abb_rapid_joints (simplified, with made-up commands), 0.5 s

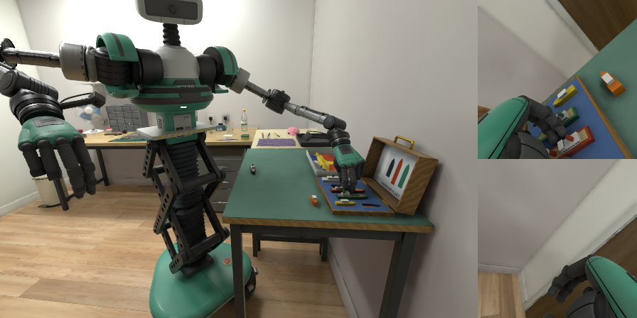R joints 68 109 -83 129 55 -24 38, 414 -396 200, 25 2 -97, 97 9 25, 21, tips 14 29 124, 24 65 125, 7 65 126, -10 40 66, -21 39 60. L joints 47 46 -54 71 82 -41 -42, 596 260 35, 16 3 -99, -68 73 -9, 25, tips 14 -27 124, 24 -67 126, 7 -66 125, -10 -41 60, -22 -41 54. Torso joints 315. Base. Camera 845 -413 347, -72 63 -30, 67 74 -4
T_ROB_R: MoveAbsJ [68.0,109.3,-83.1,128.8,55.0,-24.4,37.9], v10, fine, tool0;
T_ROB_R: g_MoveTo 20.8;
T_ROB_R: Set_thumb [14.5,28.9,124.3];
T_ROB_R: Set_index [23.6,64.7,125.3];
T_ROB_R: Set_middle [6.5,64.7,125.5];
T_ROB_R: Set_ring [-9.9,40.5,66.0];
T_ROB_R: Set_little [-21.4,39.3,59.5];
T_ROB_L: MoveAbsJ [47.4,46.0,-54.4,71.2,82.4,-40.9,-42.1], v10, fine, tool0;
T_ROB_L: g_MoveTo 24.6;
T_ROB_L: Set_thumb [14.3,-26.8,124.3];
T_ROB_L: Set_index [23.6,-67.2,125.8];
T_ROB_L: Set_middle [6.6,-65.6,125.1];
T_ROB_L: Set_ring [-9.6,-40.8,59.6];
T_ROB_L: Set_little [-22.0,-40.6,53.5];
Set_torso [315.2];
Set_base [0.0,0.0,0.0];

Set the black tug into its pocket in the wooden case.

T_ROB_R: g_MoveTo 20.9;
T_ROB_R: Set_thumb [14.4,28.7,124.3];
T_ROB_R: Set_index [23.8,65.1,125.4];
T_ROB_R: Set_middle [6.6,65.2,124.7];
T_ROB_R: Set_ring [-9.9,40.5,65.6];
T_ROB_R: Set_little [-20.8,39.6,59.6];
T_ROB_L: MoveAbsJ [49.6,49.1,-53.3,76.6,81.0,-44.8,-37.3], v100, fine, tool0;
T_ROB_L: g_MoveTo 23.4;
T_ROB_L: Set_thumb [15.3,-27.8,124.3];
T_ROB_L: Set_index [23.6,-66.4,125.8];
T_ROB_L: Set_middle [6.5,-66.2,125.1];
T_ROB_L: Set_ring [-9.6,-40.2,65.1];
T_ROB_L: Set_little [-22.1,-40.5,56.9];
Set_base [0.0,0.2,0.0];
